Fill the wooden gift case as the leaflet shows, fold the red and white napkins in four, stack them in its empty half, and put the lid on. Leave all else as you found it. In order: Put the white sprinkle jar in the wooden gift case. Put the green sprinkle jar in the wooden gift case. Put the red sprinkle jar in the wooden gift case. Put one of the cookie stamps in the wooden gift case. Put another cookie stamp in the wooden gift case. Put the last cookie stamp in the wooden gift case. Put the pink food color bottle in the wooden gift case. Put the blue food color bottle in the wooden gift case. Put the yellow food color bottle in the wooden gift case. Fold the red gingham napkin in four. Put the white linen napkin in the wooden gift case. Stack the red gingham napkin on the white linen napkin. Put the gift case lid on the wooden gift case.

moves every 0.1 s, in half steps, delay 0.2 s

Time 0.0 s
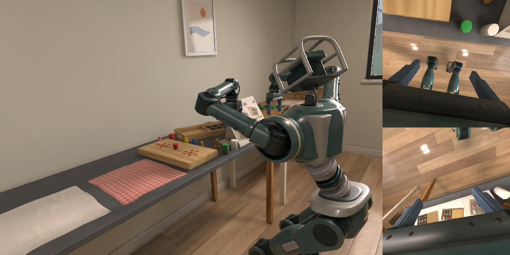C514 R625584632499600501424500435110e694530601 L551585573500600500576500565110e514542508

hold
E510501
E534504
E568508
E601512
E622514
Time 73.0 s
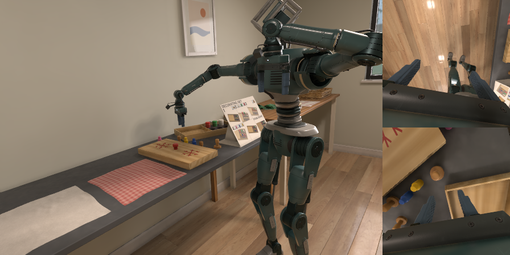C514 R474605669501600500460500592050e538516685 L572532476500600500459500591110e638500446

R488518483
hold
hold
hold
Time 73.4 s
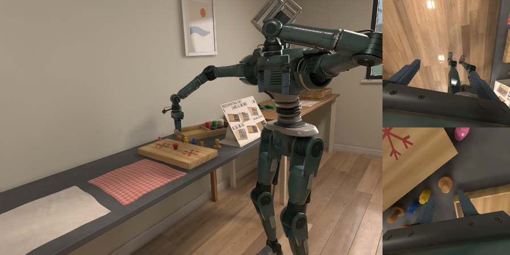C514 R470609665501600500460500592050e533518681 L572532476500600500459500591110e638500446

hold
R500518500500500500496
R501538497
R501556497501500502496
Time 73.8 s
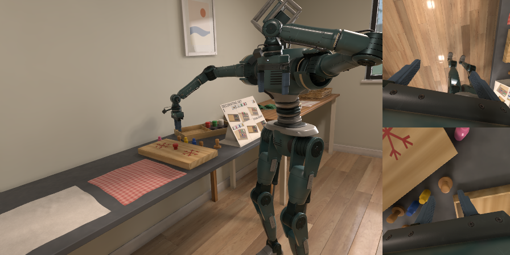C514 R470611665500600500460500592047e533518680 L572532476500600500459500591110e638500446

R501566497499500503496
R502556499
R500540500500500500500
R498518501
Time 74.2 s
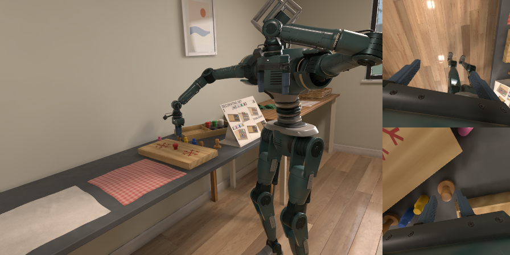C514 R471623664500600500460500592042e530523676 L572532477500600500459500591110e638500446

R499506498
hold
hold
R501500502500500500496
hold
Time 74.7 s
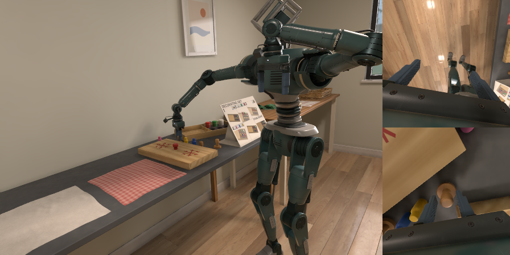C514 R471625664500600500460500592042e529524675 L572532476500600500459500591110e638500446

R500500500
R500500500500500500496
hold
R500500500500500500496
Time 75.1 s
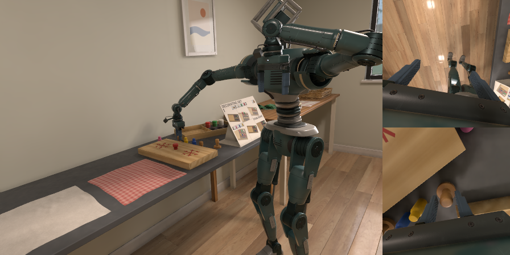C514 R471625664500600500460500592034e529524675 L572532476500600500459500591110e638500446

hold
R500500500500500500496
hold
R500500500500500500496
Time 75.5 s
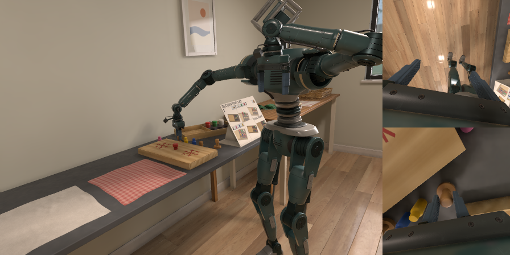C514 R471625664500600500460500592026e529524675 L572532476500600500459500591110e638500446

hold
R500500500500500500496
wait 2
R500474500
R500446500
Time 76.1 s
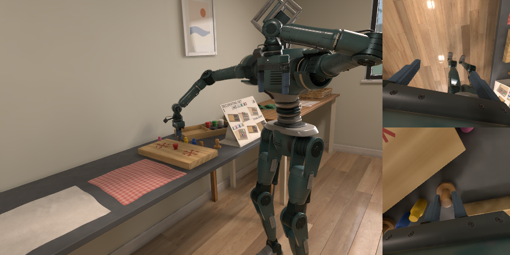C514 R471625664500600500460500592025e529524675 L572532476500600500459500591110e638500446

R500420500
R508410504
R529420524
R555444545
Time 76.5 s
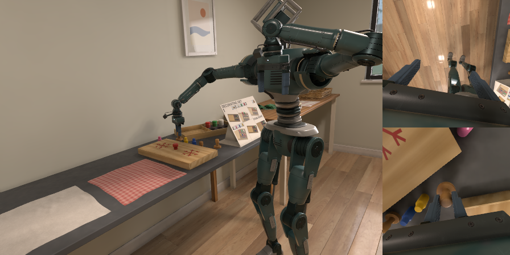C514 R471613664499600500460500592025e534518682 L572532476500600500459500591110e638500446

R570470559
R576488563
R578498562
R578500562
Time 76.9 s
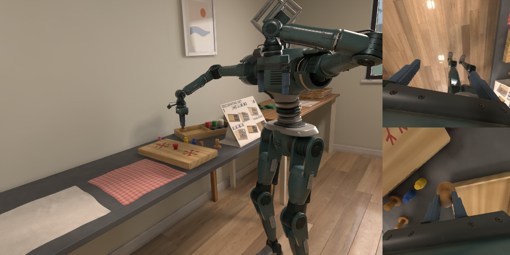C514 R482603674499600500460500592025e551517694 L572532477500600500459500591110e638500446

R578500562
R579500564
R579500566e592510522
R579500566e590510516
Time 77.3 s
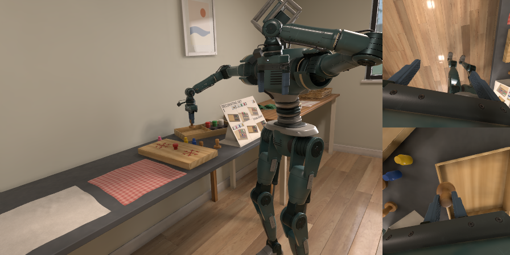C514 R499602687499600500460500592025e570519702 L572532477500600500459500591110e638500446

R581500566e590512510
R581500566
R576500563
R576500563e573496497
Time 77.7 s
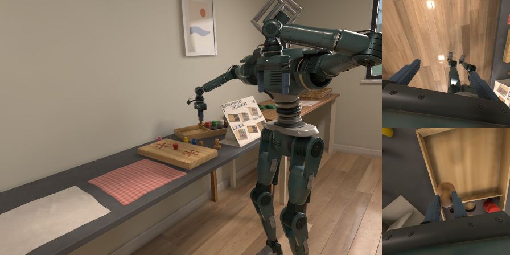C514 R516602701499600500460500592025e589521704 L572532477500600500459500591110e638500446

R579498566e570498493
R582498567e566500490
R579498566e558498489
R579500564e555494488
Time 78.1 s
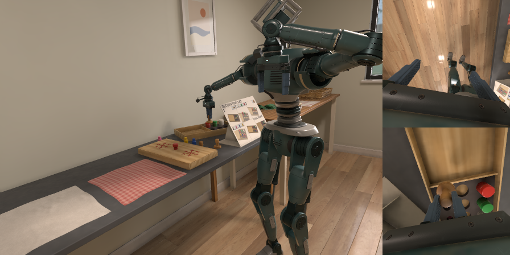C514 R532602715499600500460500592025e604520703 L572532476500600500459500591110e638499446

R579500564e547494488
R578500562e544500485
R576506563e536506488 Le502494499
R570522559e526512489
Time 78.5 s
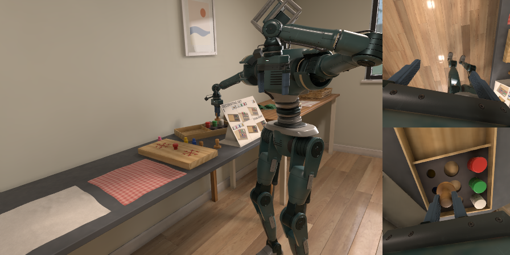C514 R549602728499600500460500592025e615520700 L572532476500600500459500591110e638500446

R549548540501500497500e507526496
R523564520e490534501
R507566508
R501550502
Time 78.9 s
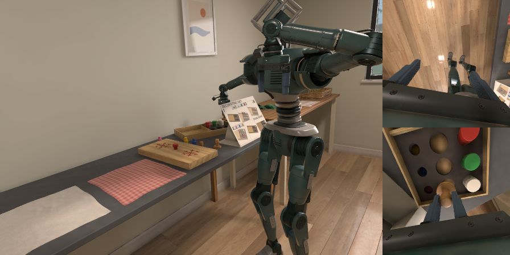C514 R562611739500600500460500592025e617524699 L572532476500600500459500591110e638500446

R500526500
hold
R500500500
hold
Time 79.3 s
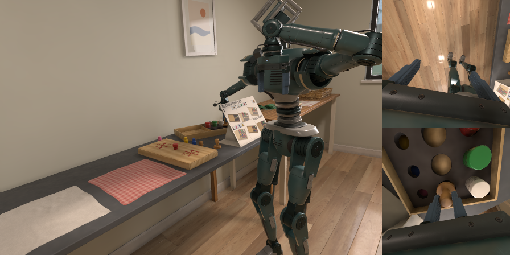C514 R562618739500600500460500592025e615528699 L572532477500600500459500591110e638500446

hold
R498502501
R499506503
R498510501
R500512500
R500512500
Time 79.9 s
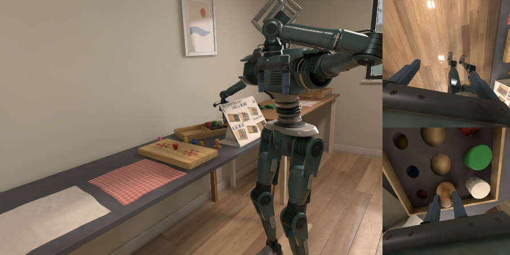C514 R562619739500600500460500592025e614528699 L572532476500600500459500591110e638500446

R501510502
R500508500
R500506500
hold
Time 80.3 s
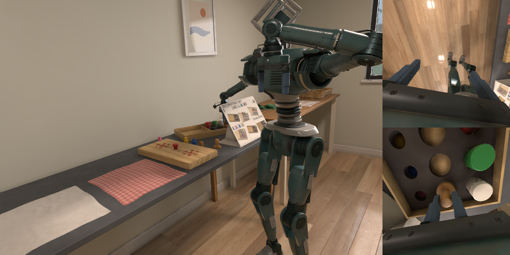C514 R562621739500600500460500592025e614529699 L572532476500600500459500591110e638500446

hold
hold
R499502498
R500506500
R500510500
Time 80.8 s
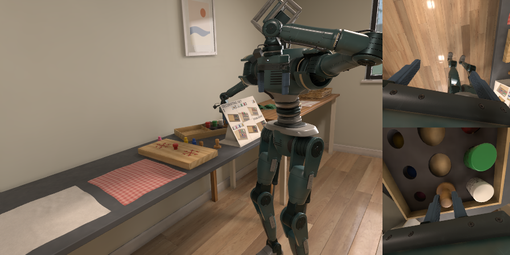C514 R562622739500600500460500592025e613530699 L572532477500600500459500591110e638500446

R500510500
R500508500
R500506500
hold
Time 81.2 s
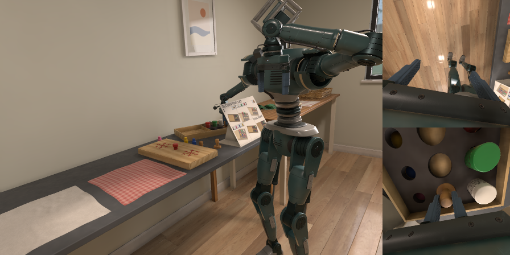C514 R562624739500600500460500592025e613531699 L572532477500600500459500591110e638500446

hold
hold
R500500500500500500513
hold
hold
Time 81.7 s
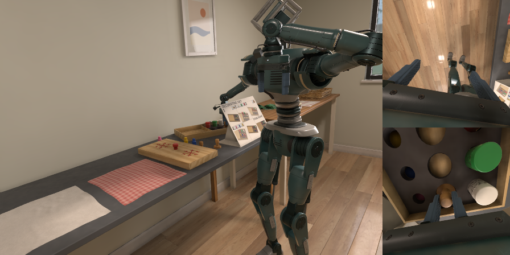C514 R562624739500600500460500592026e613531699 L572532477500600500459500591110e638500446

hold
hold
hold
R500474500
R497446499e518474498
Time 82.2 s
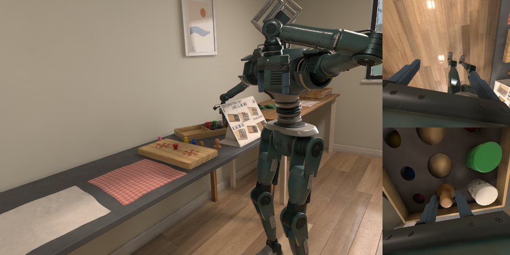C514 R562624739500600500460500592038e613531699 L572532476500600500459500591110e638500446

R488420489
R475412475
R458424457
R444442441498500501500e497472503
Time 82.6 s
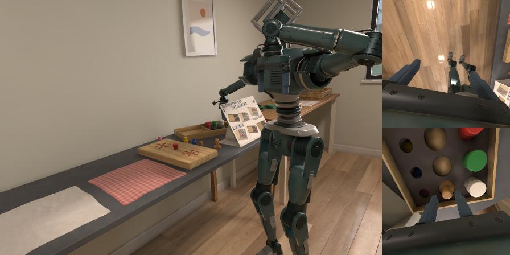C514 R559609737500600501460499592038e616523699 L572532477500600500459500591110e638500446

R434464429e485490505
R430482422 Le500500500
R427494421
R426500419
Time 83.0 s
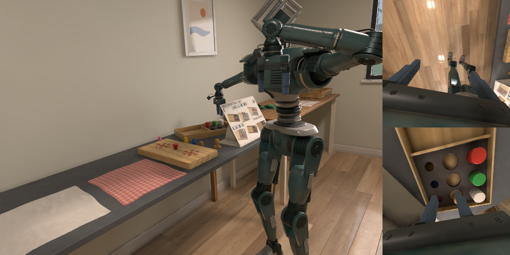C514 R546600723500600500460500592038e613519700 L572531476500600500459500591110e638499446

R429498421
R429502421
R428500419e434504510
R429500421e430508507
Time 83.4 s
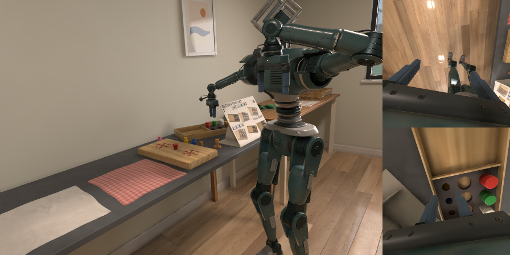C514 R531600706500600500460500592038e601519703 L572532477500600500459500591110e638500446

R429500421e423508503
R429500421
R434500417
R440500410498500501503
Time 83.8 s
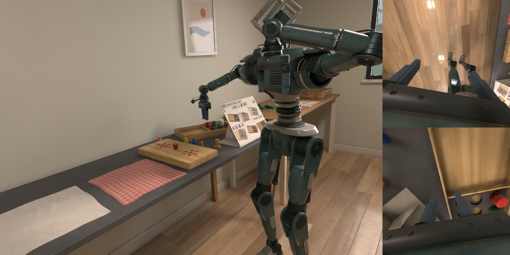C514 R516600689500600500460500592038e585520704 L572532477500600500459500591110e638499446

R454500406
R467500403
R483502398
R492502395
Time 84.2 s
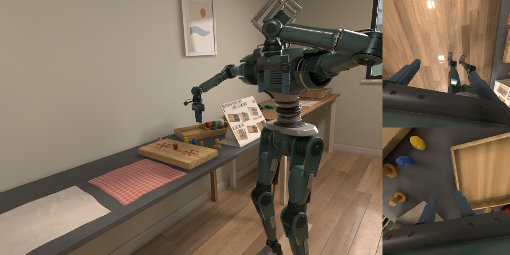C514 R506600670500600500460500592041e568518701 L572532477500600500459500591110e638499446

R500502392
R502502392500500500505
R502504394
R503510396
